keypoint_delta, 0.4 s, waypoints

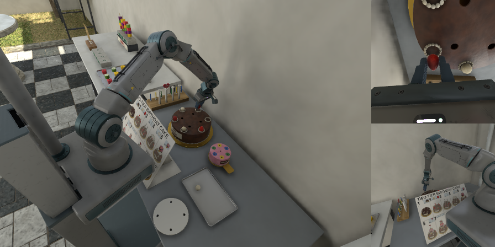R 123 750 925, -18 96 23, -78 0 -63, 23. Base. Camera 882, 4 70 71, 100 -6 0

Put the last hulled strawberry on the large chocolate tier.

R500518500496501497503501503 B500500500
